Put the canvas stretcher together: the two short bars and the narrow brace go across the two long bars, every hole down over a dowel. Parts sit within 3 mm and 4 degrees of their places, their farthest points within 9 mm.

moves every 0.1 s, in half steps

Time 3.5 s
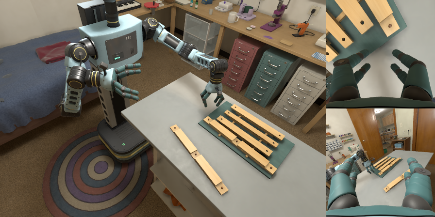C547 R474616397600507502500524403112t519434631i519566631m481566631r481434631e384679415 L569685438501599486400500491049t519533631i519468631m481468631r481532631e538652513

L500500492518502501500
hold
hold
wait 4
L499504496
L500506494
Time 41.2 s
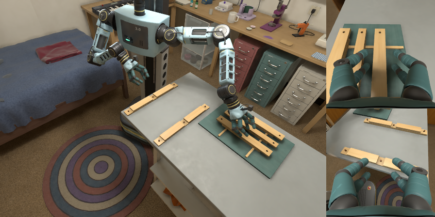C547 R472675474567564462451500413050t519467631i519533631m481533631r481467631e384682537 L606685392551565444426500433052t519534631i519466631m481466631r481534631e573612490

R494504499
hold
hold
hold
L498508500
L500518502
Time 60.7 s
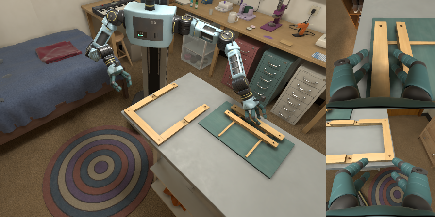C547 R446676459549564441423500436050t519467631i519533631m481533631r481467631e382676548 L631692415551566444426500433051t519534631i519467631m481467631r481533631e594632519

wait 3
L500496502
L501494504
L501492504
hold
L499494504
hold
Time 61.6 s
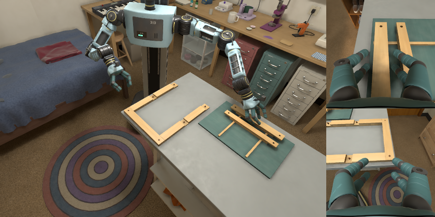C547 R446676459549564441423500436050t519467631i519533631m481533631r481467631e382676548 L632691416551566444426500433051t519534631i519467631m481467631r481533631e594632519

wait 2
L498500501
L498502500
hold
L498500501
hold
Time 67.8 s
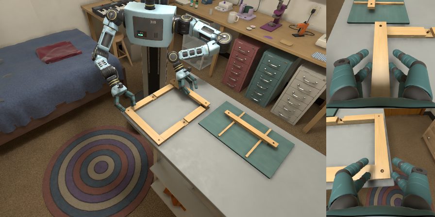C547 R453693436551563441423503436050t519467631i519533631m481533631r481468631e395677536 L544690471550566444426500433051t519534631i519467631m481474635r481526635e589634513

Rr500496503 L500502494
hold
hold
hold
Rr500495502 L500506498502500500500
L501510496
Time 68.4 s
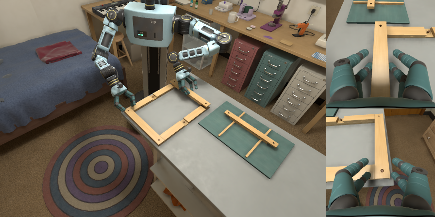C547 R453693436551563441423503436050t519467631i519533631m481533631r481468631e395676536 L544691470550567444426500433051t519534631i519467631m481474635r481526635e589634513

L501512496
hold
Rr500494502
hold
Rr500494501
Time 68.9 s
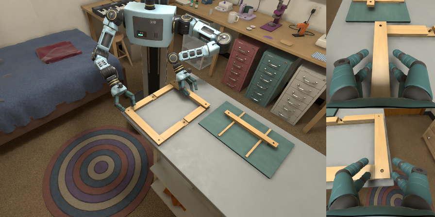C547 R453693436551563441423503436050t519467631i519533631m481533631r481468631e395676536 L545692470550567445426500433051t519534631i519467631m481474635r481526635e589634513

hold
Rr500494501
hold
Rr500494502 L500502500
hold
hold
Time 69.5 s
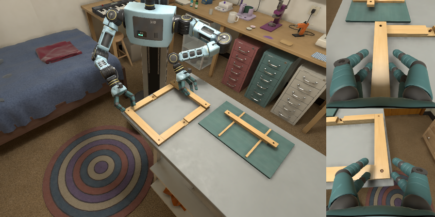C547 R453693436551563441423503436050t519467631i519533631m481533631r481467631e395676536 L545692470550567445426500433051t519534631i519467631m481474635r481526635e589634513

L498504500
Rr500493502 L498506500
L499510498
L500510498
hold
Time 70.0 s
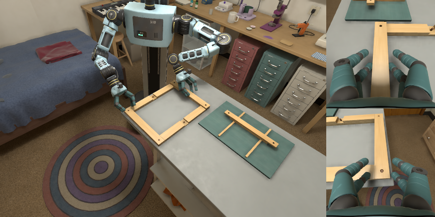C547 R453693436551563441423503436050t519467631i519533631m481533631r481467631e395676536 L545693470550567445426500433051t519534631i519467631m481474635r481526635e589635513

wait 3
Rr500493503
hold
hold
Rr500492502
hold
hold
L500504498m500506499r500494499
Lm500501500r500501500
Lt500502500i500498500m500498500r500502500
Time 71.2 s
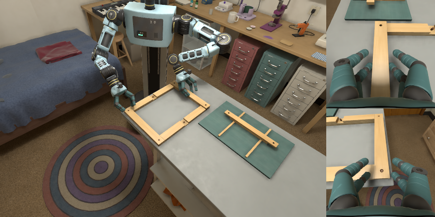C547 R453693436551563441423503436050t519467631i519533631m481533631r481467632e395676536 L545694470550567445426500433051t519534631i519466631m481474635r481527635e589635513

Rr500492501 Lt500505500i500495500m500496499r500504499
L499488498t500505500i500495500m500491498r500508498
L497474495t500501500i500499500m500489497r500511497
L484466483t500496500i500503500m500494497r500506497
L472470472m500499498r500501498
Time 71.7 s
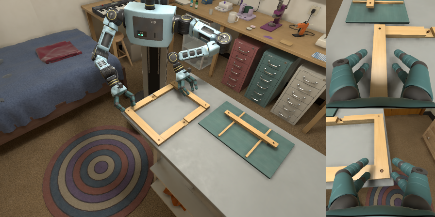C547 R453693436551563441423503436050t519467631i519533631m481533631r481467631e395676536 L543690469550567445426500433055t519535631i519464631m481464632r481536632e589634513

L467490467r500498499
L472512472m500502500
L484526482r500498500
L492530492m500501500
L497528497
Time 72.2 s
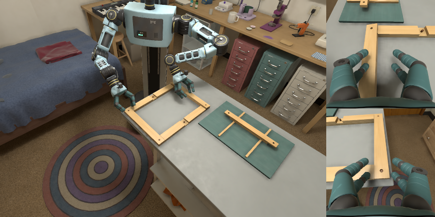C547 R453693436551563441423503436050t519467631i519533631m481533631r481467631e395676536 L539692465550567445426500433052t519534631i519466631m481464631r481534632e584635508

L499528498
L499526498m500504500
L500524498
L500512498m500504501
L502498499m500504501
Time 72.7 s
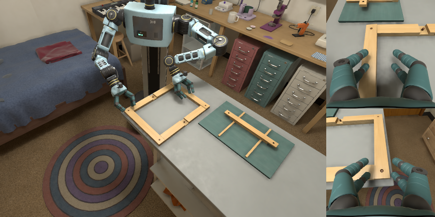C547 R453693436551563441423503436050t519467631i519533631m481533631r481467631e396676536 L539693465551566445425502433052t519534631i519466631m481465631r481534632e583636507

L500480498m500504501
Rr500491502 L500466498m500504501
L500470498m500503500
L500482498m500499500
Rr500492502 L500494498500500502500
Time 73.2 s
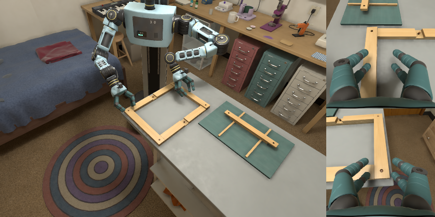C547 R453693436551563441423503436050t519467631i519533631m481533631r481467631e395677536 L539688465550567445426500433052t519534631i519466631m481468631r481534632e585634508

hold
hold
hold
L509498488
L521496474
L539496452
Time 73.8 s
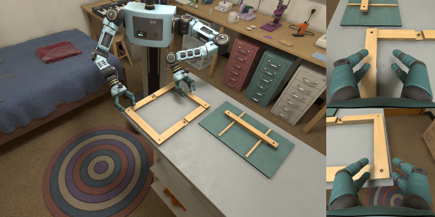C547 R453693436551563441423503436050t519467631i519533631m481533631r481467631e395676536 L540688463549567445426500433052t519534631i519466631m481467631r481534632e586633509

L551498435e519484521
L561502422
L562506425
L547516444
L529524466
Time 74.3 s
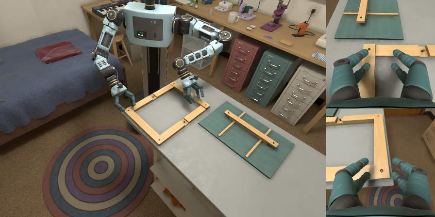C547 R453693436551563441423503436050t519467631i519533631m481533631r481467631e395676536 L552688449549567445426500433052t519534631i519466631m481467631r481534632e590631513

L512530484
L504530493
L499530498
L499528498
L500524500
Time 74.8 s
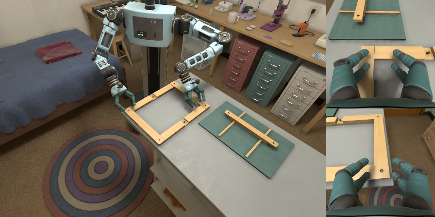C547 R453693436551563441423503436050t519467631i519533631m481533631r481467631e396676536 L553693447550567444426500433052t519534631i519466631m481466631r481534632e589633513

L500522500
L500510498
Rr500495501 L500496498
Rr500497501 L500480498
Rr500499501 L500466498
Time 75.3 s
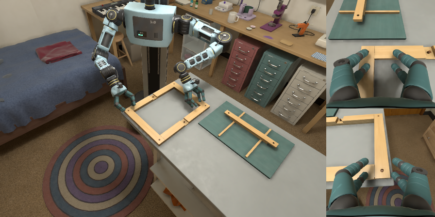C547 R453693436551563441423503436050t519467631i519533631m481533631r481461631e395677536 L553693448550567445425501434052t519534631i519466631m481467631r481534632e589633513

Rr500501501 L500468500
Rr500502501
Rr500503501
Rr500504502
Rr500505502
Rr500506502
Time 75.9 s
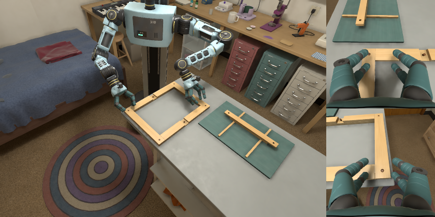C547 R453693436551563442423503436050t519467631i519533631m481533631r481462631e395676536 L553688448549567445426499433052t519534631i519466631m481467631r481534632e590631514

Rr500506501 L501494494t500495500i500505500m500505500r500495500
Rr500507501 L507482489
Rr500508501 L523466475t500495500i500505500
L546454458500500498500t500493498i500512497m500512497r500488497
Rr500509501 L572454444499500498500t500499499i500502499m500502499r500498499
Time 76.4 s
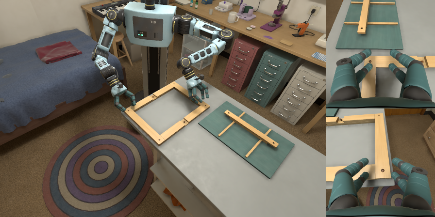C547 R453693436551563442423503436050t519467631i519533631m481533631r481463632e395676536 L558682443549567445426500433035t519526630i519475630m481475630r481525631e592630516

Rr500510500 L593470435t500501500i500499500m500499500
L607484428497500497500r500504501
Rr500511500 L614494425
Rr500511500 L616496426497500497500
Rr500511500 L616498426497500497500
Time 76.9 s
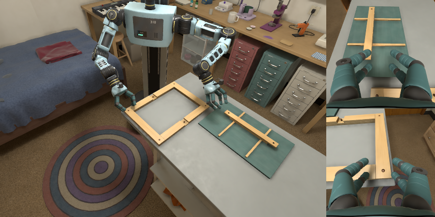C547 R454693437551563442423503436050t519467631i519533631m481533631r481464631e395677536 L579679430550566444426500433040t519528631i519472631m481472631r481528631e595629520

Rr500512500 L616498426e500496498
L616500426497500497500e495494488
Rr500512500 L616498426
Rr500513500 L616498426497500497500
L611502429497500495500
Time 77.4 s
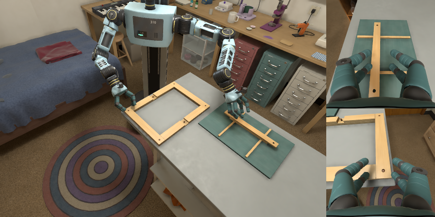C547 R454693437551563442423503436050t519467631i519533631m481533631r481465631e395677536 L606678413551565444426500433040t519528631i519472631m481472631r481528631e593629518

Rr500514500 L603514433
L579524448497502497500
L545536468
Rr500515500 L518534484
Rr500515499 L502524492
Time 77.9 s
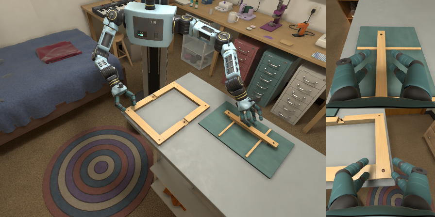C547 R454693437551563442423504436050t519467631i519533631m481533631r481465631e395677536 L619683405552563442426500433040t519528631i519472631m481472631r481528631e587631511

Rr500516499
hold
Rr500516499
hold
Rr500517499
hold
hold
Rr500518499 L497502497
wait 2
Rr500518498 L496510493
